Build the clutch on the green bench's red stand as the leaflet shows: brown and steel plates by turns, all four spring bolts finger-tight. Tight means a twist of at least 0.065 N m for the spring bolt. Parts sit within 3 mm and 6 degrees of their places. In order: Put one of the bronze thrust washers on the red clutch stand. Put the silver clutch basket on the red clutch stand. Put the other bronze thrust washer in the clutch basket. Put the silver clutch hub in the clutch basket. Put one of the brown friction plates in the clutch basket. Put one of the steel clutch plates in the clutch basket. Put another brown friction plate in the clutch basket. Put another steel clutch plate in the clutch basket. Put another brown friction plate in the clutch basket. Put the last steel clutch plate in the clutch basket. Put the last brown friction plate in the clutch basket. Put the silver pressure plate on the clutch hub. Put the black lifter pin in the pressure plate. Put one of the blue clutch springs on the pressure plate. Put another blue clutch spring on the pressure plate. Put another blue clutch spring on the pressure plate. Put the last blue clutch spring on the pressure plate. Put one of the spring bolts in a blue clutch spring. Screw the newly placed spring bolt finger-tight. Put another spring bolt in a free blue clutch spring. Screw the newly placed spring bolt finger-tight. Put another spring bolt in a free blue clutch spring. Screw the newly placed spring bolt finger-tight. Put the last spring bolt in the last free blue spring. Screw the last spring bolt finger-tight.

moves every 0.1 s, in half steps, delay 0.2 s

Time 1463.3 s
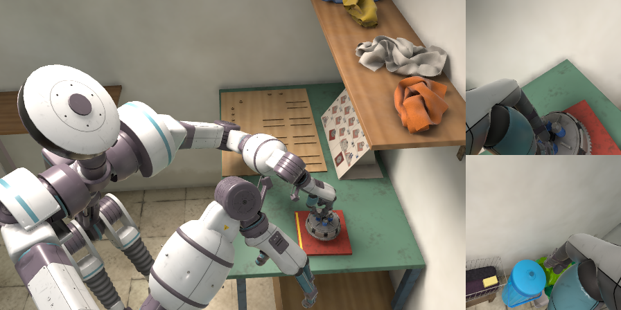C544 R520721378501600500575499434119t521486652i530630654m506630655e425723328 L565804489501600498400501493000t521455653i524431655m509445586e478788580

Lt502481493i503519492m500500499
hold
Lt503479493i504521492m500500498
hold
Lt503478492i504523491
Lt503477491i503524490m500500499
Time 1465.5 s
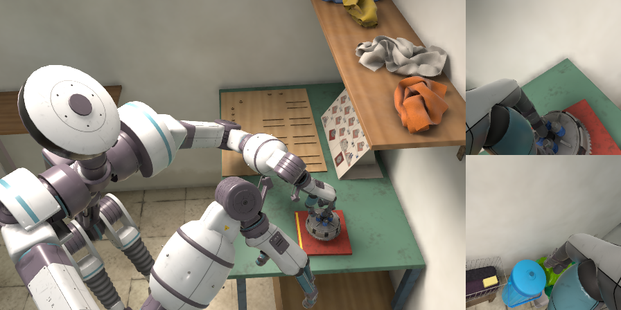C544 R520721378501600500575499434119t521486652i530630654m506630655e425723328 L565804489500600499400500493008t521462653i524422655m509445593e479787581

Lt500495500i500503501
Lt500495500
Lt500495500i500504500
Lt500500499i501506500
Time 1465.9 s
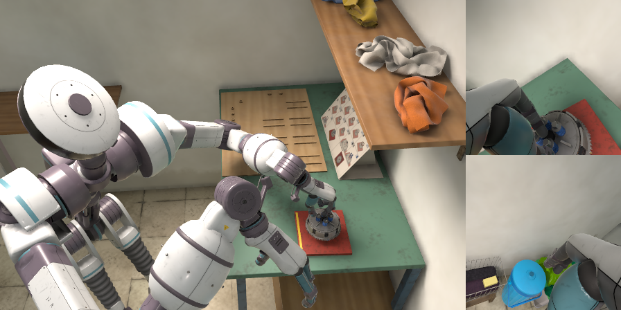C544 R520721378501600500575499434119t521486652i530630654m506630655e425723328 L564804489500600499400500493006t521460653i524422655m509445593e479787581

Lt500501500i501507500
Li500504500
Lt501493498i501506497m500501499
Lt501491498m500501497
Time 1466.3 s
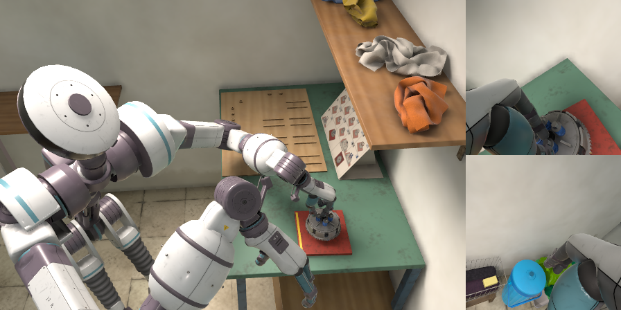C544 R520721378501600500575499434119t521486652i530630654m506630655e425723328 L564804489500600499400500493001t521458653i524428656m509445593e479787581

Lt501490498i501506498
Lm500500497
Lt501491498i501507498m500500498
Lt501491497i502508497m500500498
